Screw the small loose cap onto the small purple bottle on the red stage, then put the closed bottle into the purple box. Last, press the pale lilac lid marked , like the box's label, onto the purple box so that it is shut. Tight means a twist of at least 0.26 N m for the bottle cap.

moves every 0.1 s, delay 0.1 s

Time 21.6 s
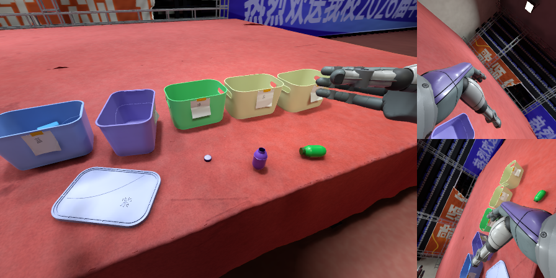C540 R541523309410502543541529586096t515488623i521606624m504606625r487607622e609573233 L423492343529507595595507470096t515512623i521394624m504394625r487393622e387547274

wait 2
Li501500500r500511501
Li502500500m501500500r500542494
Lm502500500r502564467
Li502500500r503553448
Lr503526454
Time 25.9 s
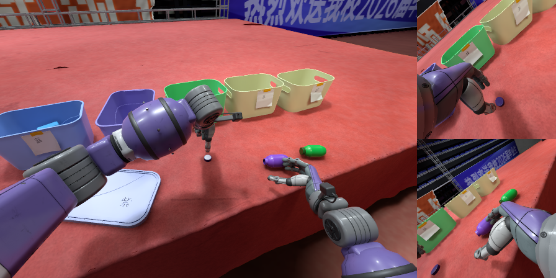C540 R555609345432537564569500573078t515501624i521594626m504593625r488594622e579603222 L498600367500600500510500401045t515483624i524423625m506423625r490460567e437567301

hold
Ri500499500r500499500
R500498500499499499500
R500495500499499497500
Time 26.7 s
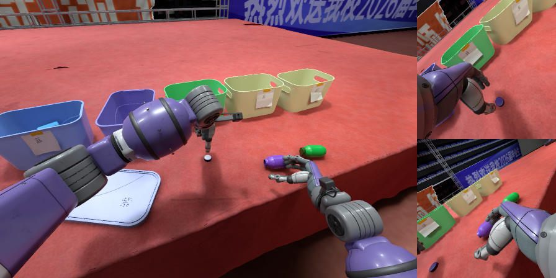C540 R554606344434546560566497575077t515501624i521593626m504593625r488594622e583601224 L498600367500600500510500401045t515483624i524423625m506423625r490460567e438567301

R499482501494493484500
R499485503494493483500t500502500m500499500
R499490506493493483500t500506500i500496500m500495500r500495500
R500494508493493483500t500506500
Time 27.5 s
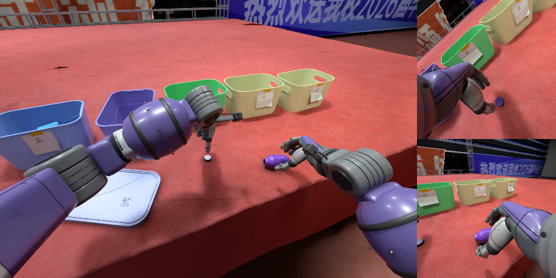C540 R555598348456582537544484588066t515507624i521589626m504588625r488588622e594586242 L498600367500600500510500401045t515483624i524423625m506423625r490460567e438567301

R499499510493493483500t500506500i500497500m500498500
R498499509494493483500t500497500m500499500e494487522
R498499509494493483500e492488521 L500502500500501500500t500499500r500500499
R499500509494493484500 L500505500500502500500t500493500i500503500m500503500
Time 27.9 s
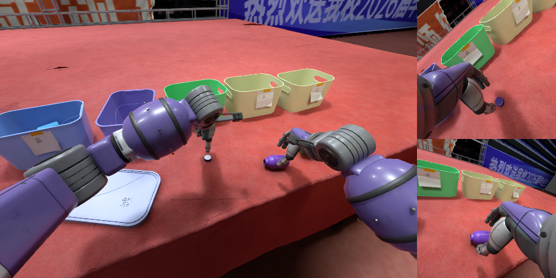C540 R555598351476594524530483594060t515511624i521587626m504586625r488587622e592580252 L498600367500600500510500401045t515483624i524423625m506423625r490460567e438567301

R499500510494493483500 L500511501500505500500t500497500i500502500
R498500510493493483500t500499500 L499517502500509500500t500495500i500503500
R497500509493493483500 L499521502500510500500t501487497i499507499m500507498r500500498
R498500509494493484500e496476520 L499522502500510500500t500498500i500501500m500501500r500500501
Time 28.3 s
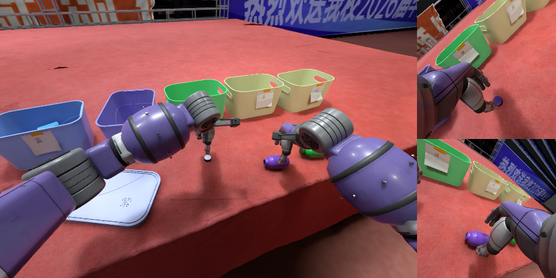C540 R555599355499599514516487598063t515508624i521586626m504586625r488587622e589573261 L498605367500600500502500400039t515479624i524425625m506425625r490460566e436568300

R499501509494493484500e498470520 L499521501500508500500t500504500r500500501
R499501509494493483500e496469519 L500517501500505500500
R498501508494493484500e492472518 L500513501t500505501
R499500507495495487500e491478515 L500511500
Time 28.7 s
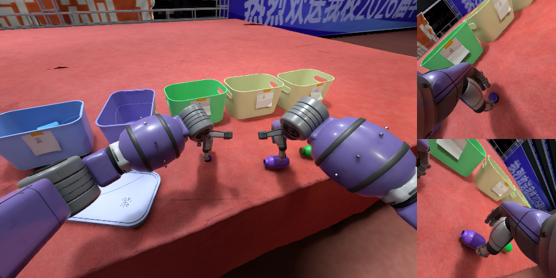C540 R555599359523597506503494600063t515508624i521586626m504586625r488587622e586562270 L498614368500600500491500400037t515478624i524427625m506427625r490460566e434571298

R499500505496496490500e492483511 L500508500
R499501503497497493500e495489507 L500505500
R499500502499498496500
hold
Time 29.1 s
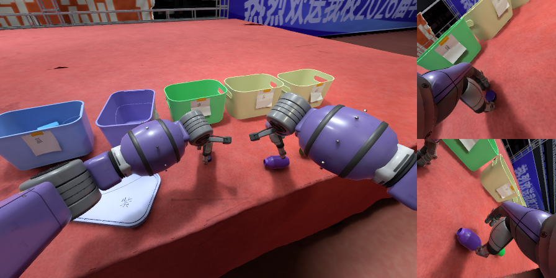C540 R556599361538592502496500600063t515508624i521586626m504586625r488587622e583554275 L498617368500600500490500400039t515480625i524426625m506427625r490460566e435572298

hold
R501506499t500499500i500501500m500501500r500501500e502498499 L500501500
R502512497500499500500e505498497
R503519495500498500500e507501495
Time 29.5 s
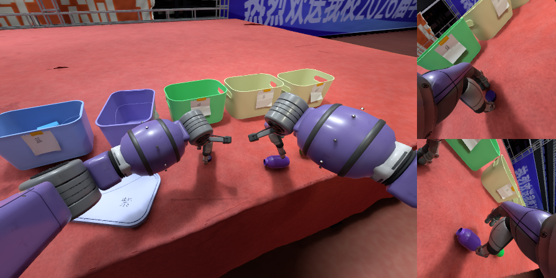C540 R555600361539592502495500600064t515508624i521586626m504586625r488587622e583554275 L498617368500600500491500400039t515480624i524426625m506427625r490460566e435572298

R503525494500497501500t500499500 L500500500t500496500i500502500m500502500
R503525496 Lt500494500i500508500m500505500
R502521498t500503500i500498500m500497500r500497500 Li500510500
R500515499t500506500i500496500m500495500r500495500 Lt500495500i500504500m500505500
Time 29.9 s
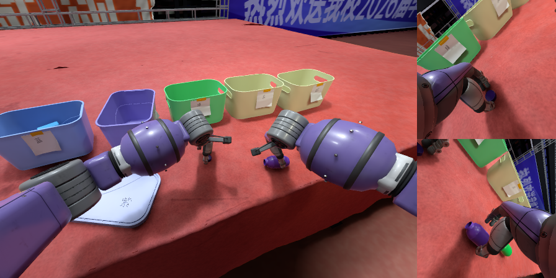C540 R557609359539592503492500600065t515507624i521587626m504587625r488588622e585556273 L498617368500600500491500400034t515478625i524429625m506428625r490460566e435572298

R499510500i500496500m500495500 Lt500495500i500503500m500505500
Rt500505500i500496500m500495500r500495500 Lt500495500
Rt500504500i500496500m500495500r500495500 L500501500t501486496i499508498m500505498r500500499
Rt500504500i500495500m500495500r500495500 Lt503473490i498514496m499510495r500500497
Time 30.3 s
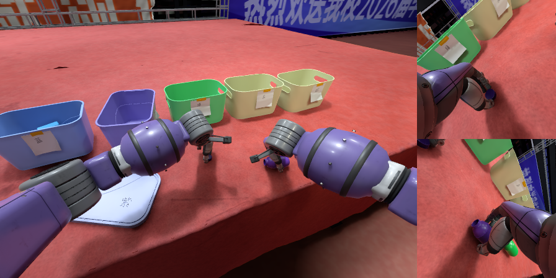C540 R557614358539592503492500600055t515512624i521583626m504582625r488583622e585558273 L498617368500600500491500400024t515474625i524434625m506435625r490460566e435572298

Rt500504500i500495500m500495500r500495500 Lt504469487i497517494m499512494
Rt500504500i500495500m500495500r500495500 Lt504475490m499508496r500500497
Rt500504500i500495500m500495500r500495500 Lt504477491i497519494m500508497r500500497
Rt500504500i500494500m500495500r500495500 Lt504479493i498516495m500507498
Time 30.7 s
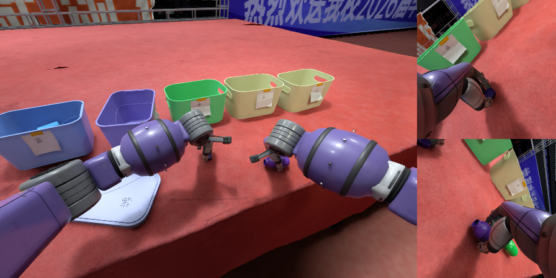C540 R557614359539592503492500600044t515517624i521577626m504576625r488577622e585558273 L498617368500600500491500400017t514468623i524433626m505439623r490460563e434572298

Rt500499500i500494500m500499500r500495500 Lt504482494i498515496m500505499r500500497
Rt499500500i500499500m500499500r500494500 Lt504484495i498513496m500504499r500500497
Rt501515497i500493498m500496498 Lt503487496i498512497m500502499
Rt503532492i500485496m500491497 Lt502490498i499510498m501500500r500499497
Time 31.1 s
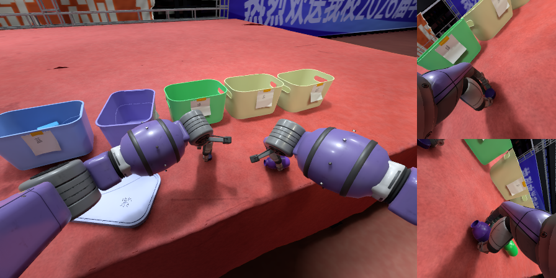C540 R557614359539592503492500600042t515516624i521573626m504573626r488570622e585558273 L498617368500600500491500400018t514469623i524434626m505439624r490460560e434572298

Rt504541486i499479494m500488496 Lt502492498i499509498
Rt504538487i499479494r500493498 L500501500t502493498m501499500
R501496500500500502500t503538486i499477493m501486496 L500498500500499500500t502494498i499508498r500499499
R501491500501501504500 L500494500500496500500t502495499
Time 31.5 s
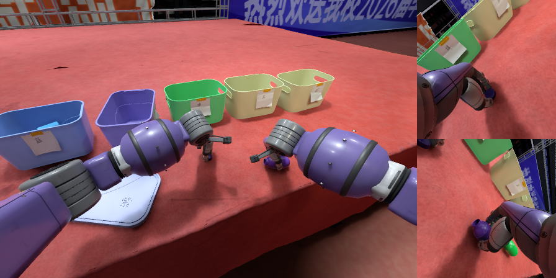C540 R557614358539592503492500600037t516520624i521573625m504573625r487569622e585558273 L498617368500600500491500400019t515470624i524434626m506438624r490459557e434572298

R499486500502502508500t502538486 L500487500500493500500t502493498i498510497r500498499
R496483499502503512500m500487496 L499481500500490500500t502488497i498511496m499502499e504491506
R493485497502504516500 L499476500500487500500t502487497i498511497m499503499
R489489497503504518500 L498474500500485500500t502485496i498511497m500504499
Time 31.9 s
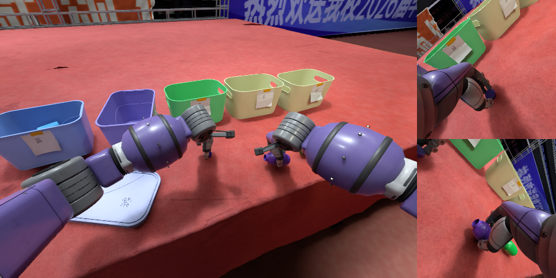C540 R556608358528596504495497600037t517520624i521572625m504572625r487566621e588556271 L497612368500600500500500400020t515471624i524435625m506438624r490457556e436570299

R487494496503504518500 L499473500500485500500t503483495i498512496
R485497496503505518500 L500472500500484500500t503485496
R485500495503505519500 L500474499500484501500t503487496i498511497m500502499
R485500495503504519500 L500477498500484501500t503489497i498510497m500501499
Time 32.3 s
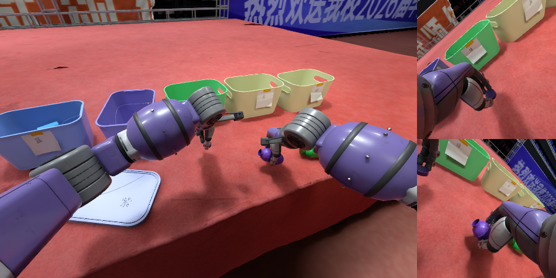C540 R549605357502600507503493600037t517520624i521572625m503572625r487566621e592559267 L497600368501600500523500403018t515471624i524435625m506439623r490457556e440567302

R485500495503504519500t501539486 L501482496500483500500i499509498
R483500496504505518500 L503486494499483500500t502490498
R484500496504505518500 L503491493499484500500i499510497
R484501495503505519500 L504493492500484500500t502491498m500501500
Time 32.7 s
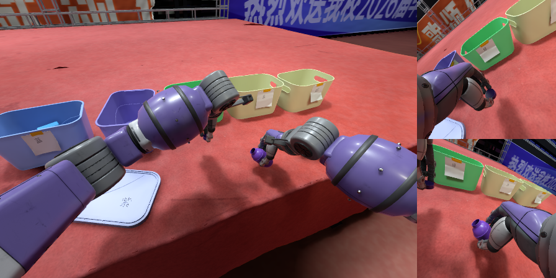C540 R542605355475596513512490599037t516520624i521572625m503572625r487566621e594564262 L497592366500600500546500411019t515471624i524434626m506439623r490457556e447564304

R484501495503504518500 L505496491500484501500t502491498i498509498m500500501e515494502
R484501495503504518500t500539485r501495499 L506496491500484501500t502492498i498508498m500499501e510484505
R484501495503505519500 L505496491500484500500t502493498e504469510
R484501495503505519500 L504496490500484500500t502495499i499507498m500499500e502462511
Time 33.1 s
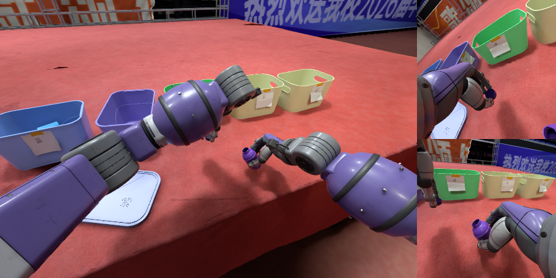C540 R534605353451585519522491597037t516520624i521572625m503572625r487566621e595571257 L499590362500600500566500425020t515471624i524435626m506438624r490457556e453560305

R483501495504504518500 L503496491499484500500t502496499i499506498m500499500r500501501e505464508
R482502495504504519500 L504497491499484500500e509470505
R483502496503505519500 L505497491500487500500t501493498i499507498e510476503
R483503495503505519500 L505498491500489500500t501490498i499508498m500501500e510481502
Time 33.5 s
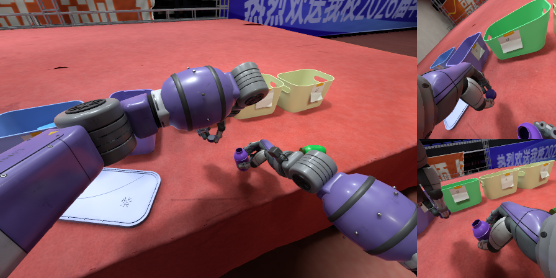C540 R526605351431567527530493595037t515520624i521572625m503572625r487567622e593580252 L501588358500600500582500443021t516473624i524435626m506437624r490457556e456546309

R483502495503505517500 L506499492500491500500t501486497i499509498m500503499e508485500
R483504496503504515500 L507500492499493500500t502485496i498511497m500504499e510489500
R485506498502503512500 L506500492500494500500t502487497r500499499e508492500
R487509499502502509500 L506501492500495500500t502491497i498509497m500501499e506494499
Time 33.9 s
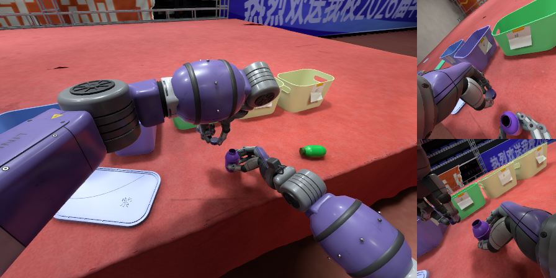C540 R518605350419547534538498592037t515520624i521572625m503572625r487567622e586590246 L504588355500600500589500455019t515471624i524435626m507439624r490458557e460539310

R490510500 L507501492500496500500t502493499i499508498m500499500e507495499
R494511501e488509497 L507501493499496500500t502495499i499507498m500498500e507495499
R496510501e489508497 L507502492499496500500r500500501e507496499
R499506501e493505498 L506502493500496500500e507496499
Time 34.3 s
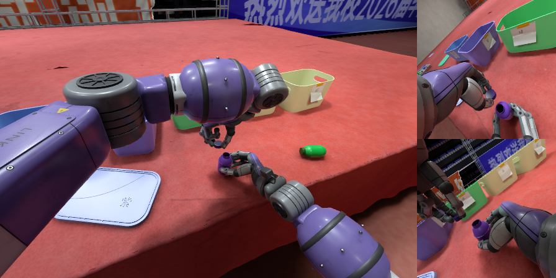C540 R513609350416539537540500592037t515520624i521572625m503572625r487567622e580595244 L506588351500600500592500461020t515472625i524435626m507438624r490457556e463536309

R499505500 L506502493500496500500e508496499
R500505499 L506501493500496500500t502493498i499507498m500501500e507496499
R500505500499500500500t500538485r501494498 L506501493500496500500t502492498i499508498e507497499
L505502495500497500500t502491498i499509498m500502500r500500499e506499499
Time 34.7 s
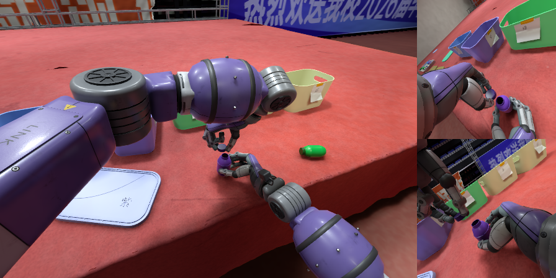C539 R513610350416539537540499592037t516520624i521572625m504572625r487567622e578596243 L509589348500600500594500467021t515472625i524435626m507437624r490457557e466535309

L503501497500498500500t502489498i499510498m500502500e503497499
L502501498i499510497e501495499
L501500499500499500500t502491498i499509497
Lt501493498i498507498m499500500
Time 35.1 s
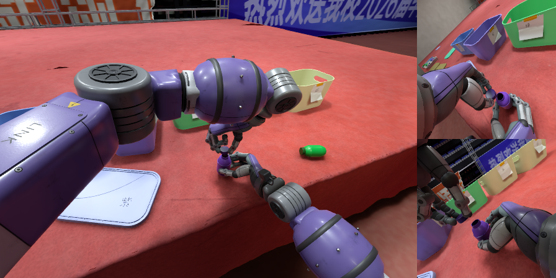C540 R513610350415539537540499592037t516520624i521572625m504572625r488566621e578596243 L511589346500600500595500470020t515472625i524435626m507439624r490457556e468533309

Lt501495498i498506498m500499500r500501501
Lt501496499i499505499m500498501r500501502
Lt501494499r500502504
L500501502t502487497i499509498m500502499
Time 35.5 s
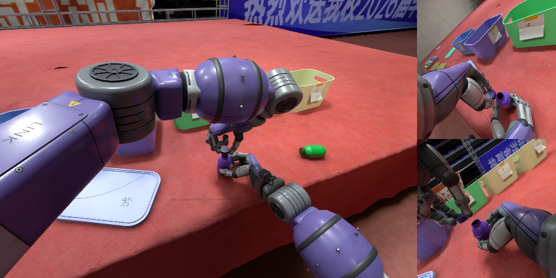C539 R513610350415539537540499592037t516520624i521572625m504572625r488566621e578596243 L511589346500600500596500471021t515473624i524436626m506438624r490457557e468533309

L501503503t503479494i498513496m499507497r500500501e502497499
L502506504t503477492i497515495m499508496r500499498e505497499
L502508505i497517494m500507497e506499499
L501510506t504478493m500506498r500499498e505503499
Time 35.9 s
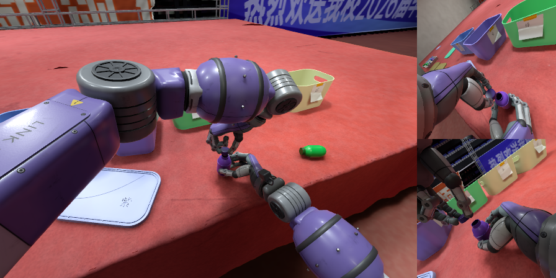C539 R513610350415539537540499592037t516520624i521572625m504572625r488566621e578596243 L511590347500600500596500471018t514470624i524435626m506440623r490458559e469532308

L501510505t504482495i498516495m500504499r500499498e504503499
L501509503t503485496i498514496m500502499
L501507501
L500507501
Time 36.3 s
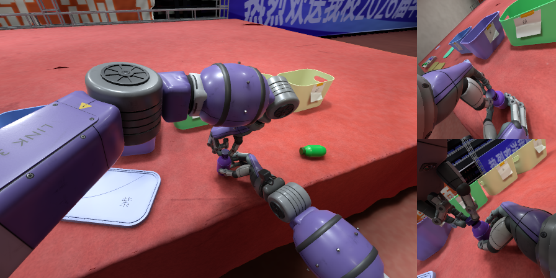C539 R513610350415539537540499592037t516520624i521572625m504572625r488566621e578596243 L512594349500600500596500471018t514470624i525435626m506440624r490457556e471534308

Rt499538486r500495499 L500506501
L500504500
L500502500
L500502500t504482495i497515495m500503500
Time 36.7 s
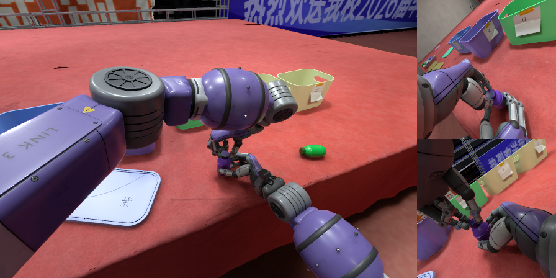C539 R513610350415539537540499592037t515520624i521572625m504572625r487566621e578596243 L512597349500600500596501471018t514471624i525435626m506440623r490457556e471535308

Lt505479493i497516494m500504499
Lt505477493i497518494
Lt505477492m500504498
L500502500499502499500
L500502500499512499500
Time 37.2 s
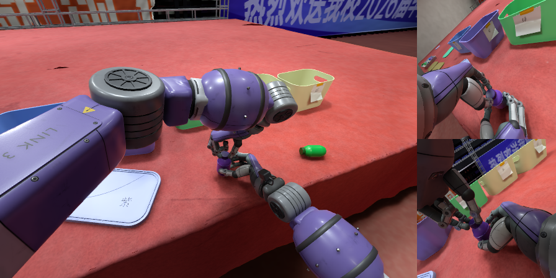C539 R513610350415539537540499592037t515520624i521572625m504572625r487567621e578596243 L512597349499600500596501471017t515470624i525436626m506441624r490457556e471535308

L499502501500524500500
L499502501500536500500
L499502501499544499500e463487505
L499502501499547499500
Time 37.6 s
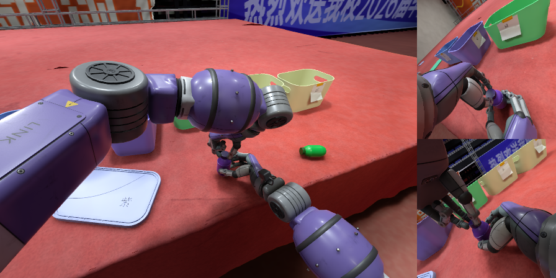C539 R513610350415539537540499592037t515520624i521572625m504572625r487566621e578596243 L511597349500600501582501442017t515470624i526435626m506441623r490457556e463533309

L500502501500548500500
L500502501500549500500i495519493e459493499
L500503501499549500500
R500505500 L500502501499548500500e459495494
